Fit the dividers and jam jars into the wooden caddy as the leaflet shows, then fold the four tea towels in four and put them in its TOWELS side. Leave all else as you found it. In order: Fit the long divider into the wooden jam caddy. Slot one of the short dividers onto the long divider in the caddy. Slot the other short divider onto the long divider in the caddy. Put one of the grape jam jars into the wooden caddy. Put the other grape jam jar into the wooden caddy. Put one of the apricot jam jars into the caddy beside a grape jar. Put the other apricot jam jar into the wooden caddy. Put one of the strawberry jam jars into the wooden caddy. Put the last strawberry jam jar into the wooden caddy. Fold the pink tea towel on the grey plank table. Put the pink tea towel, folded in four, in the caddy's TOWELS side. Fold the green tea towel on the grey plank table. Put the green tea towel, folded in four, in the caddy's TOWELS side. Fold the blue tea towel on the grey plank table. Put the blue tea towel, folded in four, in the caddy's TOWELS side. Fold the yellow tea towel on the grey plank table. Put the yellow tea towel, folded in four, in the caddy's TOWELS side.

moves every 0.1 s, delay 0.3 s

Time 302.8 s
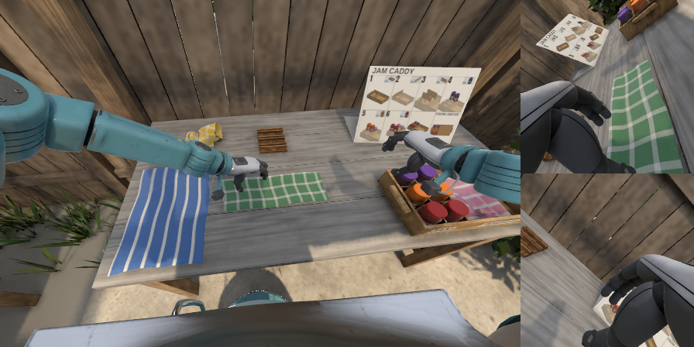C553 R588595330497594535491465593050t515514624i521579625m504579625e635530238 L495628334512599507413514452070t515496624i521411625m504411625e420536297

L525513505499515504500e540514500
Re500504499 L522515504499514504500e532522498
L514520502499509503500e521527498
L507523501500504502500e511528498
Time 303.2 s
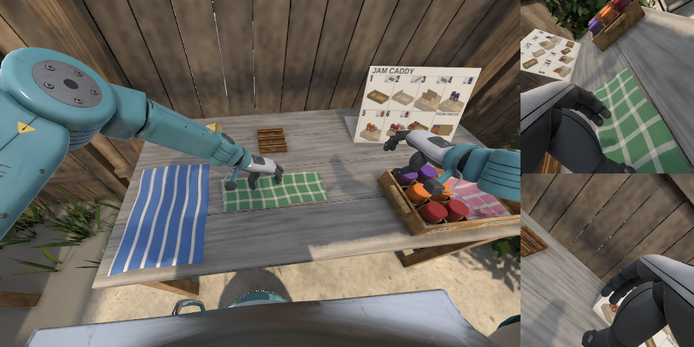C553 R588595330497594534491466593050t515514624i521579625m504579625e635530238 L506633336506600502404507473070t515496624i521411625m504411625e440536300

L503520501500502501500e504524497
L501515500
L500512500
L500511500
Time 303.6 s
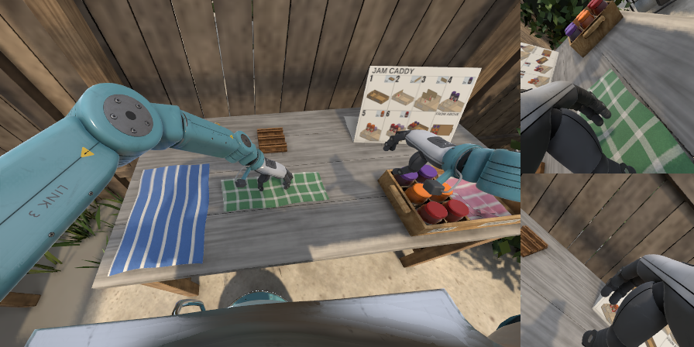C553 R588595330497594534491466593050t515514624i521579625m504579625e635531237 L512641337502600500401502487070t515496624i521411625m504411625e450546299

L500507500
hold
hold
hold
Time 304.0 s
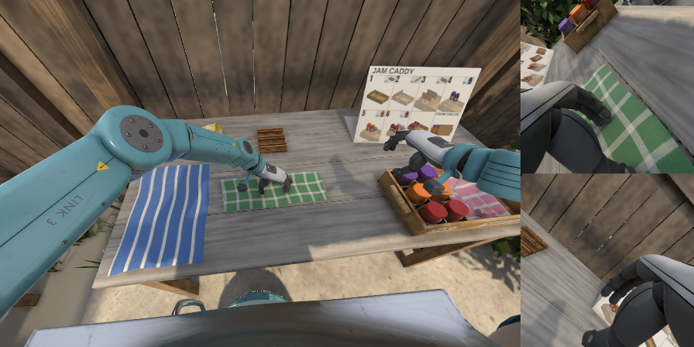C553 R588595330497594534491466593050t515514624i521579625m504579625e635531237 L512647337502600500401502488070t515496624i521411625m504411625e451552298

Lt500493500i500506500m500505500
hold
Li500506500
Lt500494500i500506500m500505500
Lt500494500i500505500m500505500
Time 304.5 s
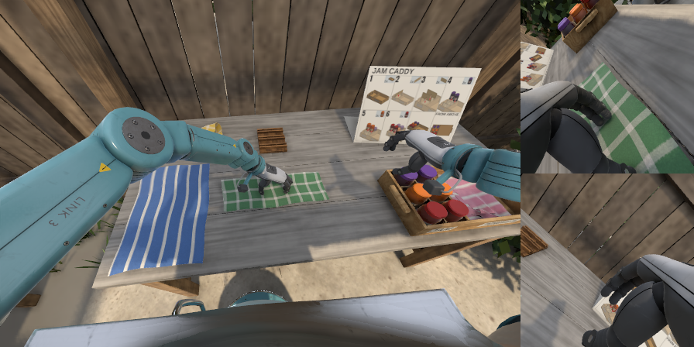C553 R588595330497594534491466593050t515514624i521579625m504579625e635531238 L512647337501600500401501488067t515495624i521413625m504412625e451552298

Li500505500m500505500
Lt500494500i500505500m500505500
Li500505500m500505500
Lt500494500i500505500m500505500
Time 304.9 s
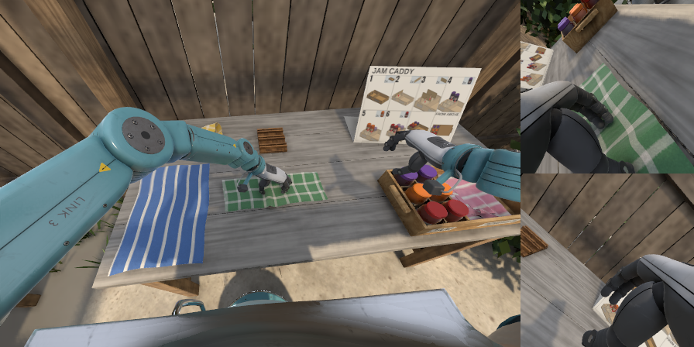C553 R588595330497594534491465593050t515514624i521579625m504579625e635531238 L512647337501600500401501488057t515491624i521420625m504418625e451552298

Li500505500m500505500
Lt500495500i500504500m500505500
Lt500495500i500504500m500505500
Lt500495500i500504500m500505500
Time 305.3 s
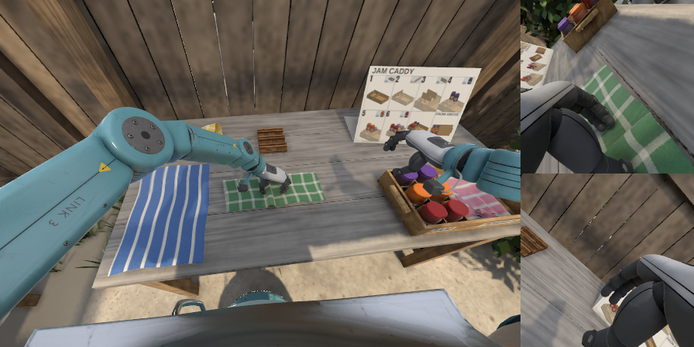C553 R588595330497594534491465593050t515514624i521579625m504579625e635531238 L512647337501600500401501488049t515488624i521426625m504423625e451552298

Lt501495500i500504500m500505500
Lt501495500i500504500m500505500
Lt501495500i500504500m500505500
Lt500495500i500504500m500505500
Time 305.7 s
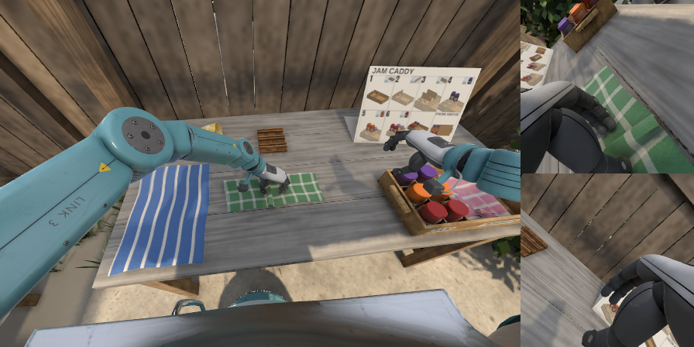C553 R588595330497594534491465593050t515514624i521579625m504579625e635531238 L512647337501600500401501488041t514485624i521430625m504428625e451552298

Lt500495500i500504500m500505500
Lt500495500i500504500m500505500
Lt500494500i500504500m500505500
Li500505500m500505500
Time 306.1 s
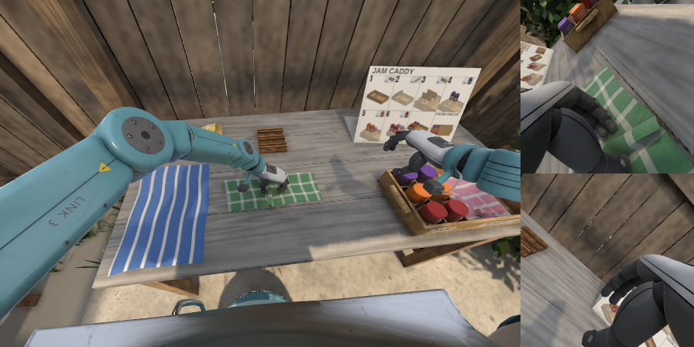C553 R588595330497594534491465593050t515514624i521579625m504579625e635531238 L512647337501600500401501488033t515482624i521435625m504434625e451552298

Lt501494500i500505500m500505500
Lt501494500i500505500m500505500
Lt501494500i500505500m500505500
Lt500494500i500505500m500505500
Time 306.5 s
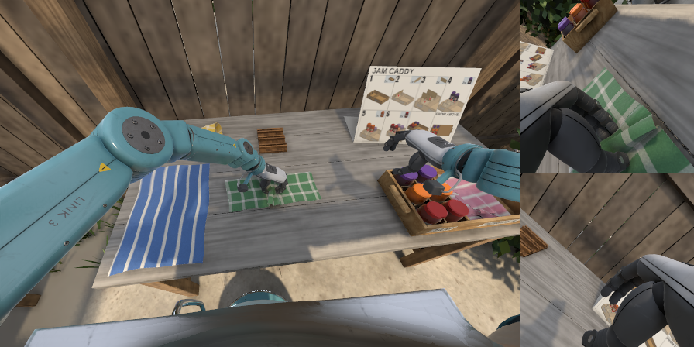C553 R588595330497594534491465593050t515514624i521579625m504579625e635531238 L512647337501600500401501488024t514479624i521440625m504439625e451552298

Lt500493500i500505500m500506500
Lt500493500i500506500m500506500
Lt501492499i500506499m500506499
Lt501497499i500507498m500506499
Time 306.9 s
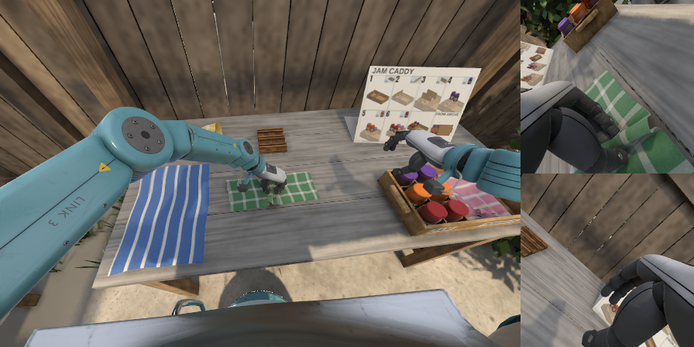C553 R588595330497594534491465593050t515514624i521579625m504579625e635531238 L512646337501600500401501488015t515475625i521445626m504445626e451552298

Lt501493499i500503499m500501499
Lt501489498i499504498m500501499
Lt501488497i499505498m500501498
Lt501488497m500502499
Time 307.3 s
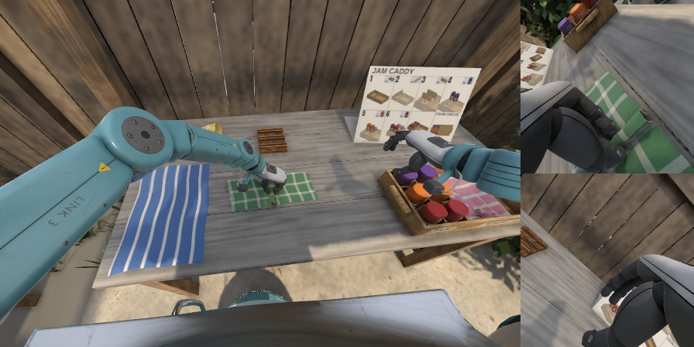C553 R588595330497594534491465593050t515514624i521579625m504579625e635531238 L512646337501600500401501488007t515473625i521451625m504451625e451552298

L500503500
hold
hold
hold
hold
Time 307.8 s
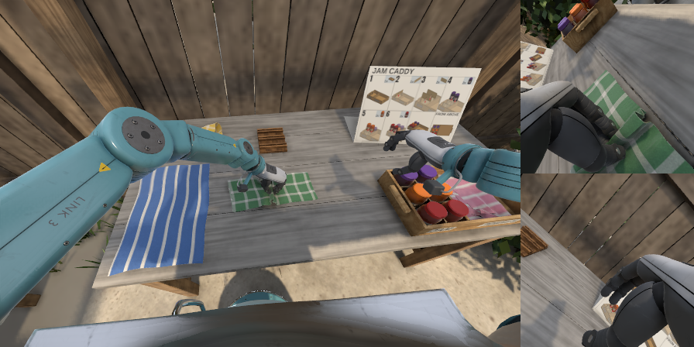C553 R588595330497594534491465593050t515514624i521579625m504579625e635531238 L512647337501600500401501488004t514470624i521451625m504450625e451552298

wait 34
Lt502482495i499510496m501505498
Lt503471489i498516492m501508496
Lt504465485i498520489m501510494
Li497520490m500510495
hold
Lt504465485m500511495
Lt505463484i497521488m503511495
hold
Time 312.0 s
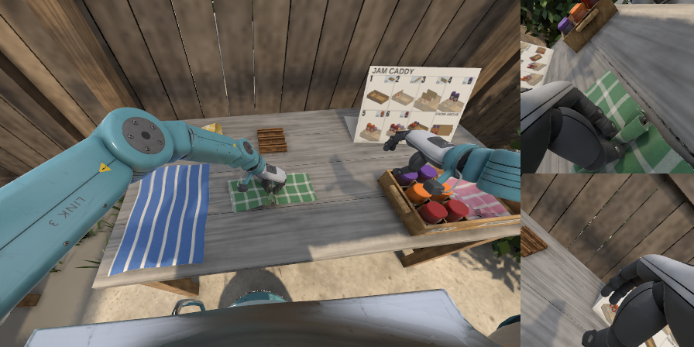C553 R588595330497594534491465593050t515514624i521579625m504579625e635531238 L512647337501600500401501488001t514469624i521453624m503452624e451552298

Lm501512494
hold
hold
hold
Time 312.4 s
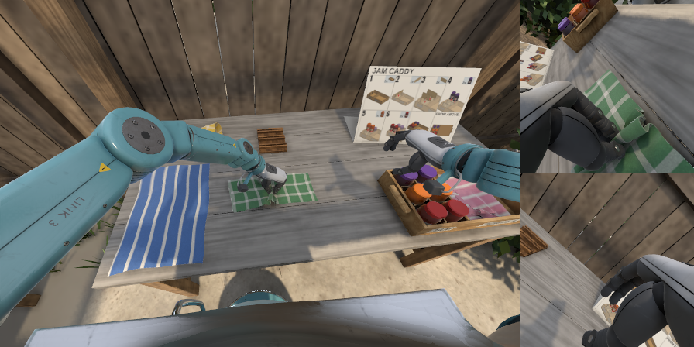C553 R588595330497594534491465593050t515514624i521579625m504579625e635531238 L512647338502600500401502488001t515469625i521453624m504452625e451552298

L499498499
L499491499e494493503
L499482500e489486504
L499474500e488479504
L499468500e488474503
L499464500e488472502
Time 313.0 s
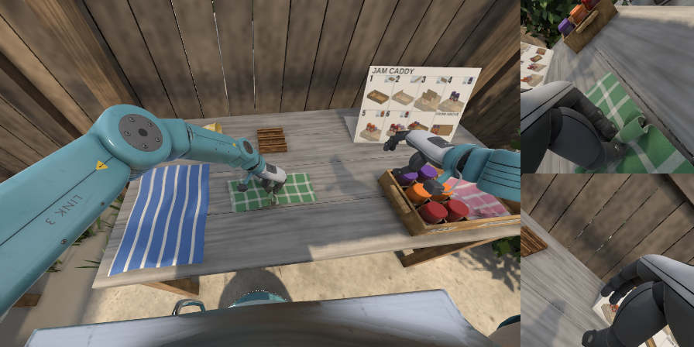C553 R588595330497594534491466593050t515514624i521579625m504579625e635531237 L512645337501600500401501488001t515469625i521453624m503453625e450551298

L498463499e486472501
L496463497e484472500
L493464495e482473499
L491465492e478474497
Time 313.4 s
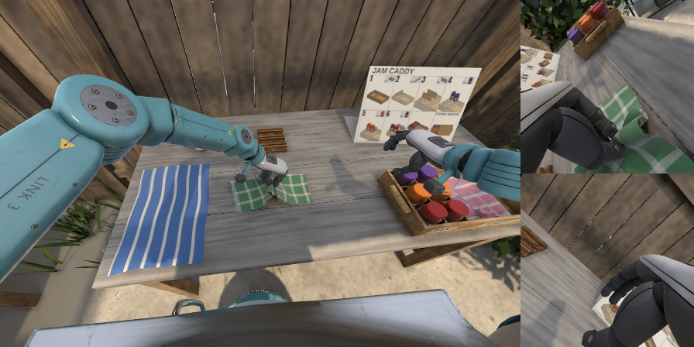C553 R588595330497594534491465593050t515514624i521579625m504579625e635531237 L512633337502600500401502488001t515469625i521453624m503453625e445541300

L490466490e479475496
L489466490e478475494
L489466490e477478494
L488467490e477480492
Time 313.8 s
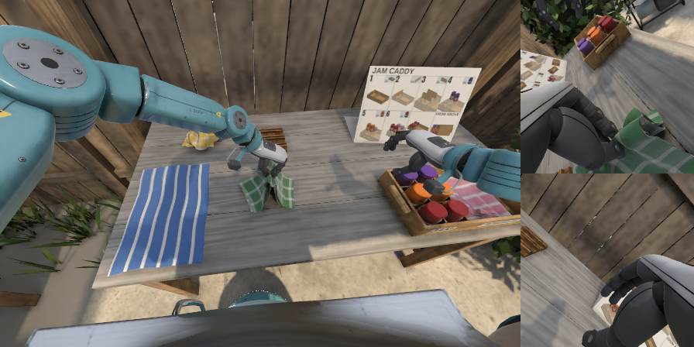C553 R588595330497594534491466593050t515514624i521579625m504579625e635531237 L509617335502600500401502488001t515469625i521453624m503453625e437529299

L486468489e478480491
L483471486500501500500e480477489
L480476483
L477479481
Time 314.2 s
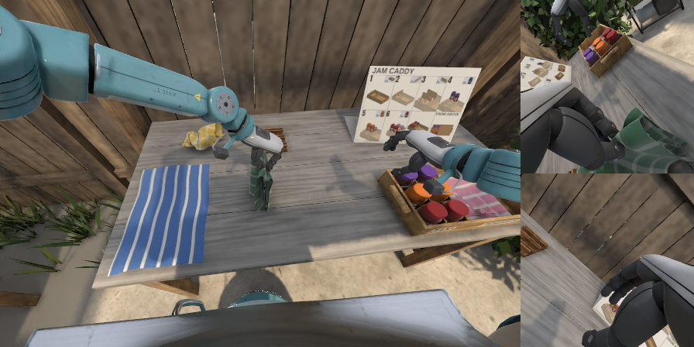C553 R588595330497594534491466593050t515514624i521579625m504579625e635531237 L505603331502600500401502488001t515469625i521453624m503453625e428519296

L475480481
L474481480
L475482480
L476482480
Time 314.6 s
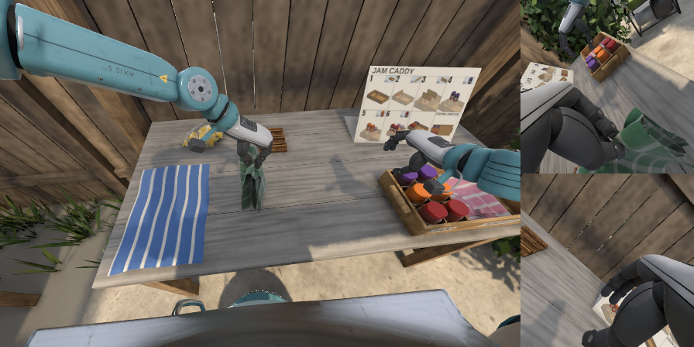C553 R588595330497594534491465593050t515514624i521579625m504579625e635531237 L497592324502600501401502489001t515469625i521453624m503453625e419510291

L478484482
L481486485
L486490489
L491493493
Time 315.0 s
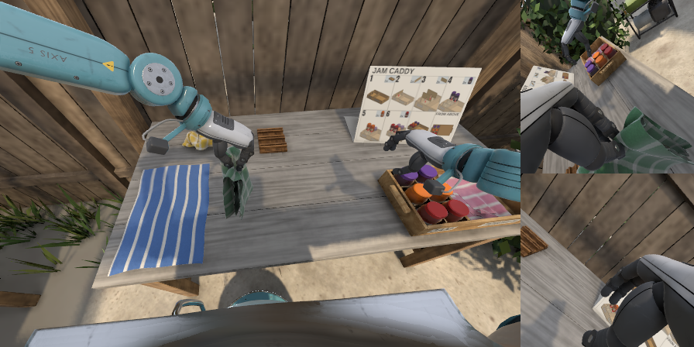C553 R588595330497594534491465593050t515514624i521579625m504579625e635531237 L486585316502600501401502489001t515469625i521453624m503453625e408502282

hold
L499499499
hold
hold
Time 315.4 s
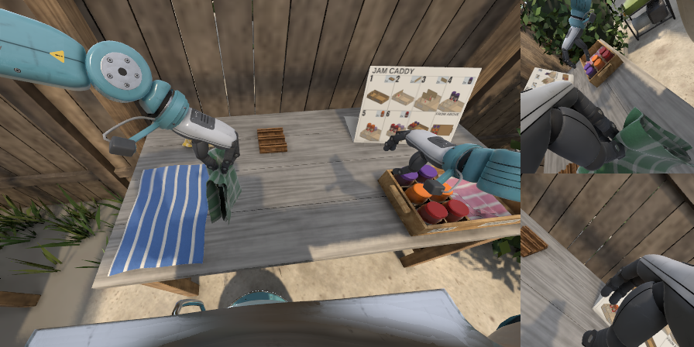C553 R588595330497594534491465593050t515514624i521579625m504579625e635531237 L480580311502600501401502489001t515469625i521453624m503453625e402499276

hold
hold
hold
hold
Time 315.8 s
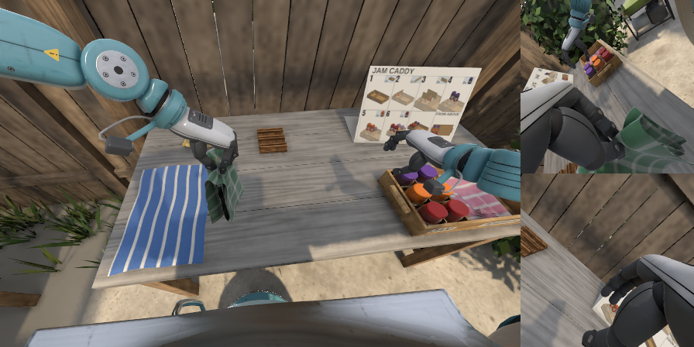C553 R588595330497594534491466593050t515514624i521579625m504579625e635531237 L479580311502600500401502489001t515469625i521453624m503453625e401499276

hold
hold
hold
hold
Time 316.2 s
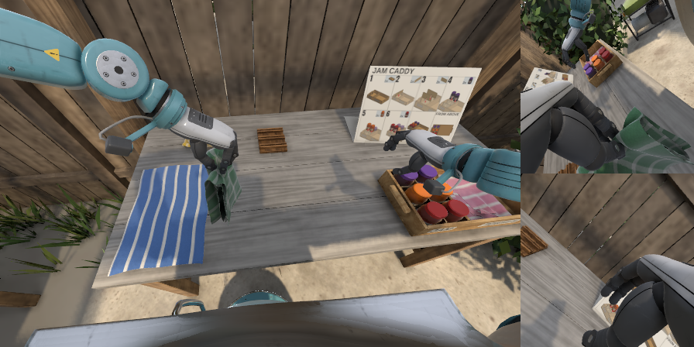C553 R588595330497594534491466593050t515514624i521579625m504579625e635531237 L480580311502600500401502489001t515469625i521453624m503453625e401499276

hold
B500499500
B500495500
B500487500
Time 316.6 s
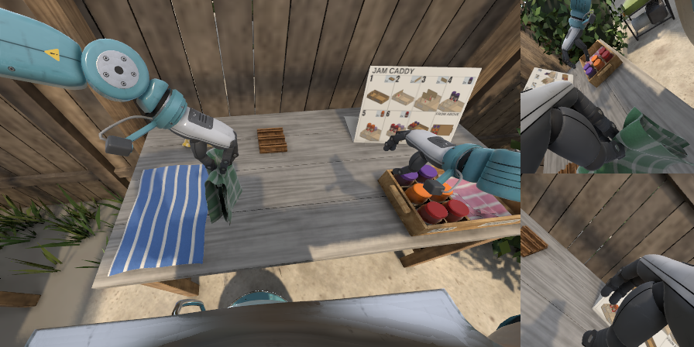C553 R588595330497594534491466593050t515514624i521579625m504579625e635531237 L480580311502600500401502489001t515469625i521453624m503453625e401499276

B500480501
B500473501
B501466501
B501460501
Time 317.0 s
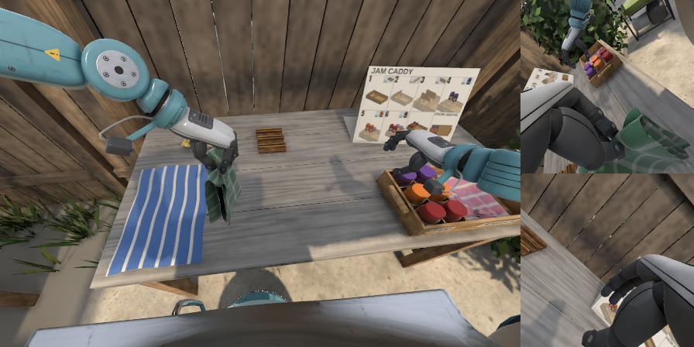C553 R589594330497594534491466593050t515514624i521579625m504579625e636531237 L480580311502600500401502489001t515469625i521453624m503453625e402499276

B500455501
B500450501
B501445501
B501441501
